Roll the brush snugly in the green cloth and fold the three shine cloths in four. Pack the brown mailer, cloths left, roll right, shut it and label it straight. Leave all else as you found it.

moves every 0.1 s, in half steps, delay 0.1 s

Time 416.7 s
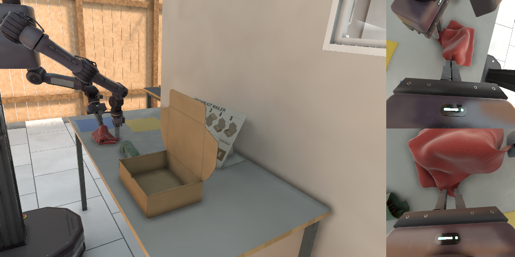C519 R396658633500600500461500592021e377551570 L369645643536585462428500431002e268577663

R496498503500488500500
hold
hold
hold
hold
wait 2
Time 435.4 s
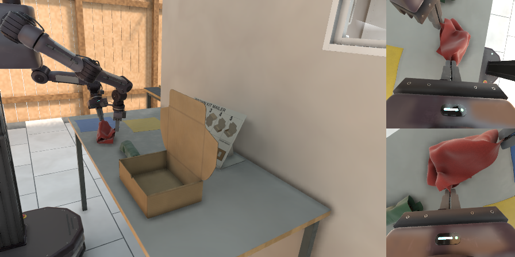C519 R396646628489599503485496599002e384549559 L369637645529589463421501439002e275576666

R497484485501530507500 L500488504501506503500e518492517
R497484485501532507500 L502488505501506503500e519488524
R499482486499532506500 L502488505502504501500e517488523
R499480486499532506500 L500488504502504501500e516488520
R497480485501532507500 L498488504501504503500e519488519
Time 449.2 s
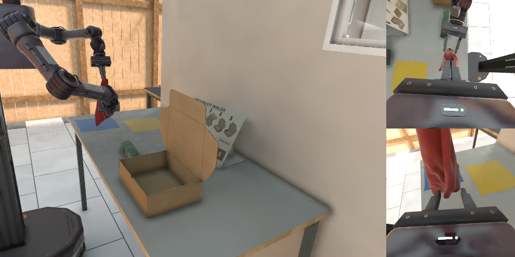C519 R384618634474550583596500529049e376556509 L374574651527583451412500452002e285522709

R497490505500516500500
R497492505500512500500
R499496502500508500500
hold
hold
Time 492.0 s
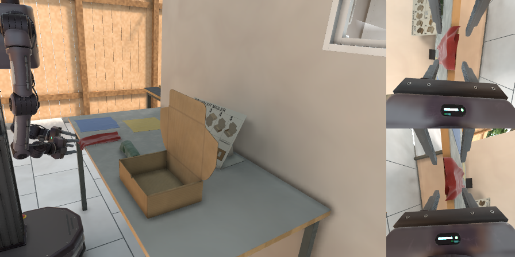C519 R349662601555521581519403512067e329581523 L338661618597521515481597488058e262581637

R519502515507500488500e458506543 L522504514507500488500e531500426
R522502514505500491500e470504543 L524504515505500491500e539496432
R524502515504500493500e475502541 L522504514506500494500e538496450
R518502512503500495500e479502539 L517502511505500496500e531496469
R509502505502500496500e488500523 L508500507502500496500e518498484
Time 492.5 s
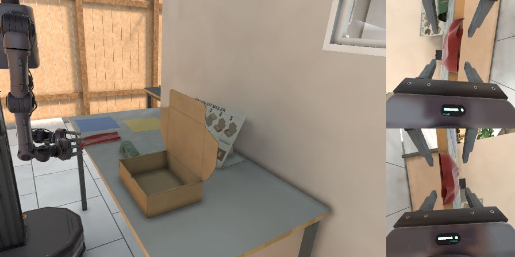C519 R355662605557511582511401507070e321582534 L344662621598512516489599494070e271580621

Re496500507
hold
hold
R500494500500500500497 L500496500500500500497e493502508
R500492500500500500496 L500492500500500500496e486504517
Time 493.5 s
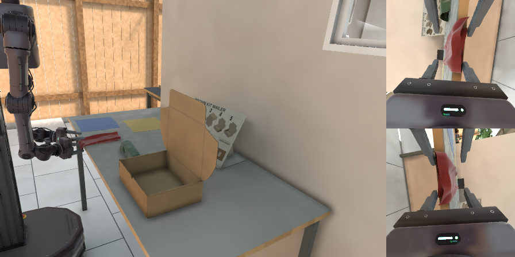C519 R354660605557511582510401507054e323581527 L344660621598511516490599493053e266581628

R489490494500500500490e501498485 L489492492500500500491e479500514
R489490492e503498486 L488492493e480500512
R489492494500500500493e503500486 L491492495500500500493e482500513
R498492499 L498492499e485500515
R504492505500500500494 L504492502500500500494e490500515
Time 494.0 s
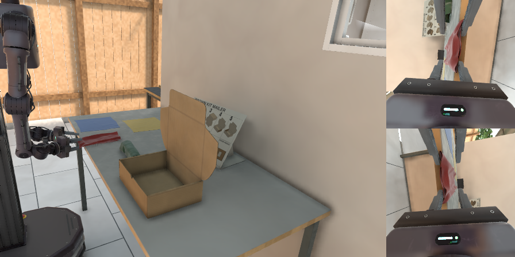C519 R352658604557511582510401507037e325581523 L342658620598511516490599493037e261581632

R508496507 L506494506e494500511
R509498505501500498497 L509498505501500498497e497500505
R507498504 L508500507e497500501
R505500503500500500500 L504500505500500500500
L502500501
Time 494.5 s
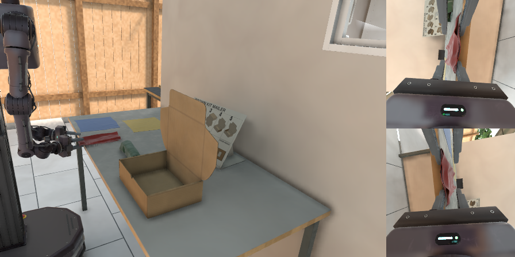C519 R355657605557511582510401506028e326581523 L344657621598511516490599494028e260581634

R500500500 L500500500
hold
hold
R498500499500500500486 L498500499500500500486
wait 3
R499498502
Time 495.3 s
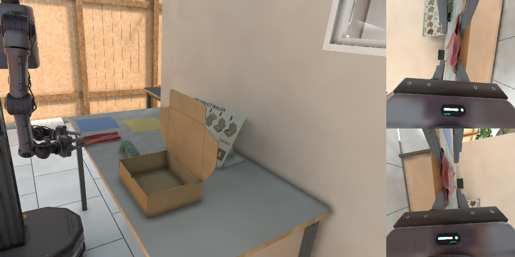C519 R355658605557511582510401506021e326581523 L344658621598511516490599494015e260581634

hold
R498498499500500500486 L499498502500500500486
hold
R498500499
hold
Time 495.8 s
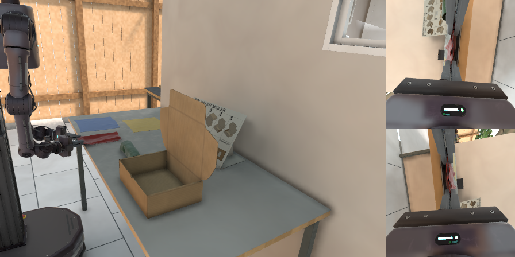C519 R355657605557511582510401506002e326581523 L344657622598511516490599494002e260581634

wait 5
L498500499
hold
hold
hold
Re490498493
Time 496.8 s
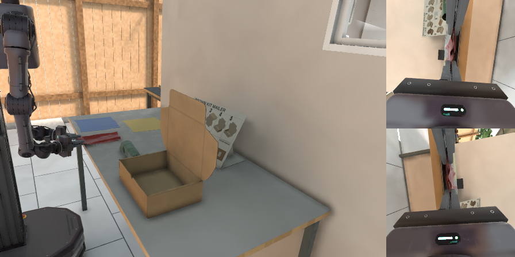C519 R355657605557511582510401506002e326581523 L344658622598511516490599494002e260581634

Re480496482
Re476494478
Re476494478
Re475494479
Re474494481
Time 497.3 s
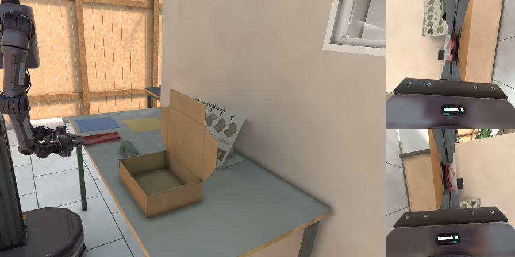C519 R355658605557511582510401506002e320579518 L344658622598511516490599494002e260581634

Re474492486
Re473492487
Re472492489
Re473494492
Re473494495
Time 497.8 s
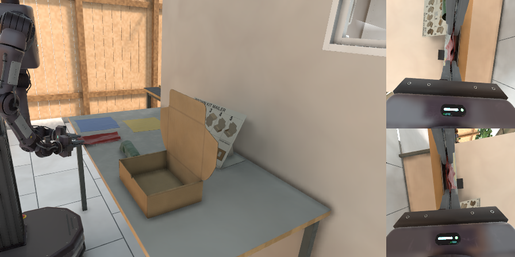C519 R355657605557511582510401506002e312577515 L344658622598511516490599494002e260581634

Re471494498
R500498500e474492497 L500498500
R500492500497500505500e483490486 L504492502498500504500
R502486501494500511500e490488472 L502486501494500511500
R502484501491500513500 L502482501491500513500
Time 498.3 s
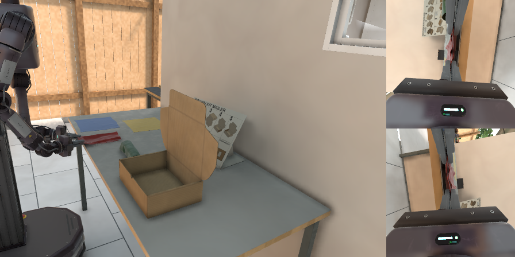C519 R355656606557514581513401508002e306575512 L345656622598513516488599492002e257580640

R503482504490500515500 L502482501490500515500
R503480504490500515500 L504482502490502515500
R504480502490500515500 L505480503490502515500
R505482503490500518500 L505480503489500517500
R507482504490500519500 L507480504488500518500
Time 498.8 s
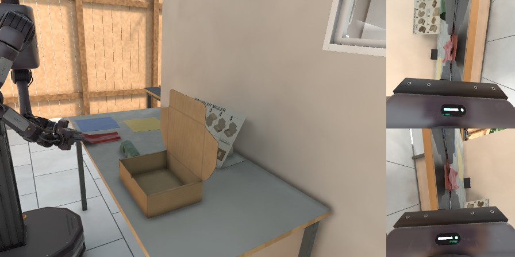C519 R356651606553530579527405517002e306571503 L346651622595529514473595483002e251576655

R509480505488500518500 L509480505490500519500
R509480505488500518500 L510480507490500519500
R510480507489500521500 L510480507487500520500
R513480509487500520500 L512480507486500522500
R515480510486500522500 L516480509486500522500
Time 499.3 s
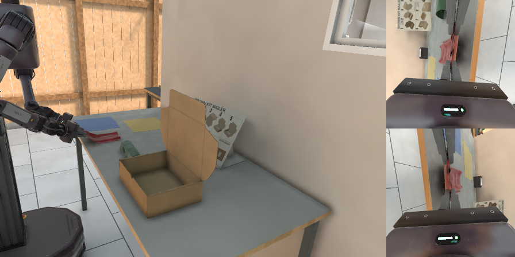C519 R359646608546548575544415528002e307568498 L348646624587548509456585472002e249571667

R517480511486500522500 L518480512486500522500
R518480512486498522500 L518480512486500522500
R523482512485498524500 L521482511486500522500
R523486512487500525500 L523486512485502524500e518482537
R522490514487500525500 L523490512485502524500e521482537
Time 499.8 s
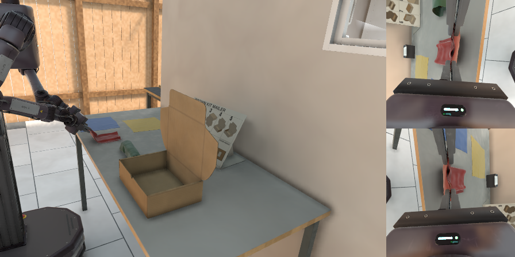C519 R364641612533566567561430539002e313570499 L354641627575566501439570462002e251567677

R521492516485500524500 L522492514485500524500
R524494515485500524500 L522494514484500525500
R525494516484500525500 L524494515484500525500
R525494516484500525500e526528562 L525496516485500524500
R526496514485500524500e522528573 L525498516485500524500
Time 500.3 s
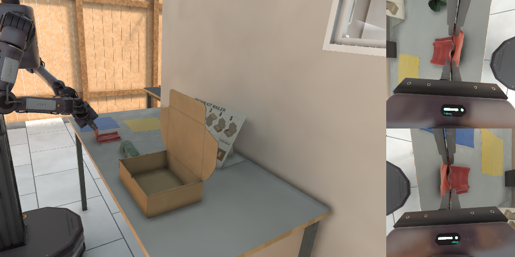C519 R371639616516581556575452547002e320577510 L361639632558581491426548453002e258565682

R526498514485500524500 L525498516484502525500
R525500516485500524500 L525500516484502525500
R525504516485498524500 L524504515484500525500
R525508516485498524500 L524508515485500524500
R525510516485500524500 L525510513486502522500
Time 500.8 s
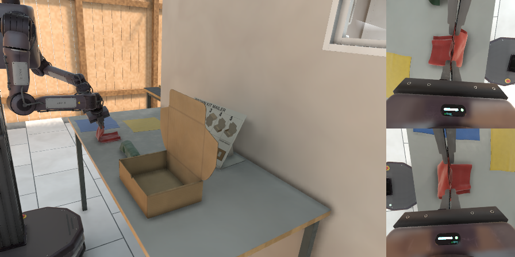C519 R379640621497590544582477552002e329582534 L369640637539590478418523448002e272569679

R524512515486500522500 L525512513486502522500
R524514515487500520500 L522514514488500523500
R522514514487500520500 L520516513488500523500
R518514512487500520500 L519516510487500520500
R517516511489500517500 L518516510489500517500
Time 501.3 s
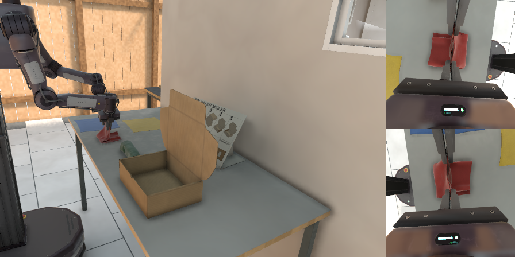C519 R386644625478592532585502553002e344578554 L376644642520592466416498447002e291568675

R516518509490500515500 L516516509491500516500
R514518508491500516500 L514518508491500516500
R512518507492500514500 L512518507491500516500
R512520507491500513500 L511520506492500514500
R512520504492500511500 L511520506493500512500
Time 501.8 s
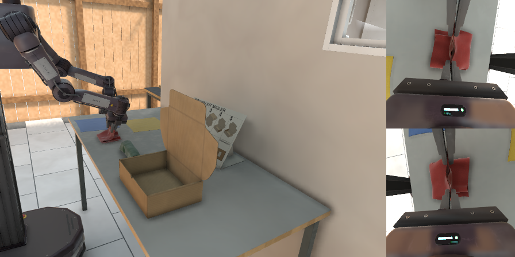C519 R390650628464590524583519552002e358570562 L380650644505590457417480447002e308563671

R509518505493500512500 L511522506492500511500
R505518503494500511500 L504518505494500511500
R503508499495500504500
hold
L493496501500500500500
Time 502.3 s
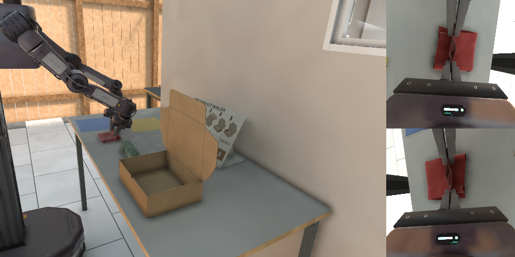C519 R393654630457588518581529551002e367563567 L383654646498588453419471449002e320557666

L494496499
hold
hold
hold
L493496496
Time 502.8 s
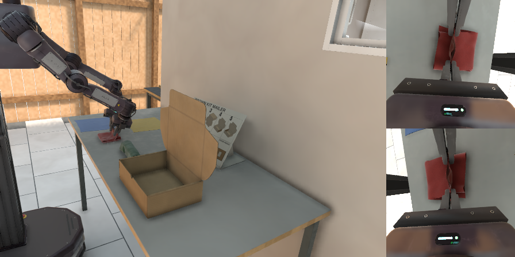C519 R393654630457588518581529551002e367563567 L383654646498588453419471449002e322556665

R496494495 L491494495
hold
hold
hold
L496496498
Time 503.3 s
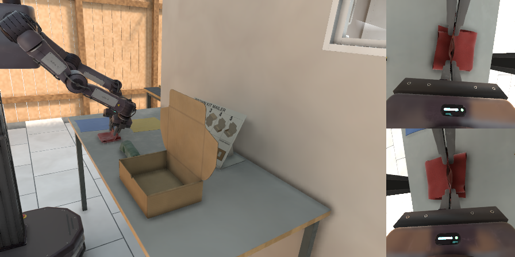C519 R393654629457588518581529551002e366563567 L382654646498588453419471449002e320557666

R498498499500500500510 L498496499500500500510
R498498499502500501508 L498496499500500500508
R500496500502500501519 L500494500500500500519
R500496500 L500494500
R499496502
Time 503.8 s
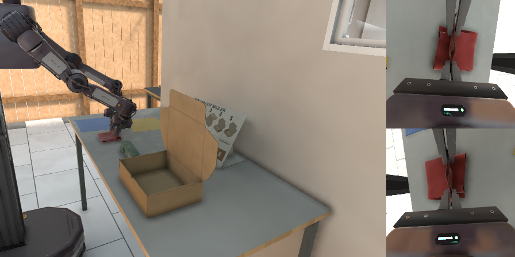C519 R394654630456588519581529551012e367562567 L384654646498588453419471449010e323555664

L496496500
hold
hold
hold
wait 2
R497498496
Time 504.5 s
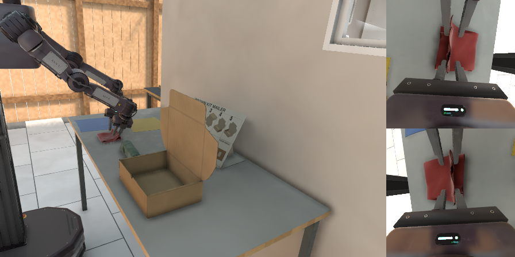C519 R394654630456588519581529551021e368562568 L384654646498588453419470449021e324554664

L490494497
hold
hold
hold
hold
R504496502499500502500 L514494512502498496500e535472482
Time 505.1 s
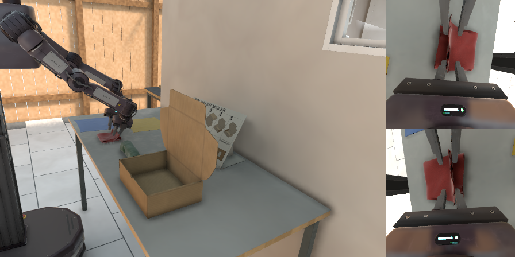C519 R394654630456588519581529551021e368562568 L383654646498588453419471449021e323555665

R511494506500500500500 L516494509501498498500e551458473
R518490512503500495500 L512492499501502498500e529474484
R521490511505500491500 L515490506504502493500e496504503
R521486511507500488500 L518484521509498487500
R517482507508500486505 L509480516510498485505
